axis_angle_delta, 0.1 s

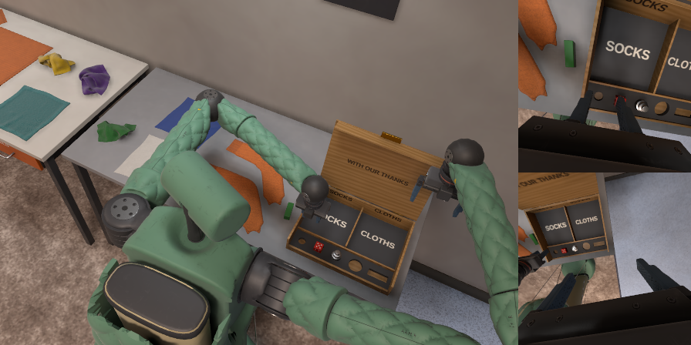R 466 -542 1256, 0 0 -100, 0 -100 0, 110. L 483 -207 943, 17 -2 -99, -6 -100 1, 42. Base. Camera -404 -351 2258, 58 24 -78, 42 -91 4

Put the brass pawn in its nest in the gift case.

right position: 0.0 0.0 0.0; rotation: -0.72 -0.69 0.07 0.1
left position: 2.7 4.1 0.6; rotation: 0.07 -0.98 -0.19 2.7
base: 0.0 0.0 0.0
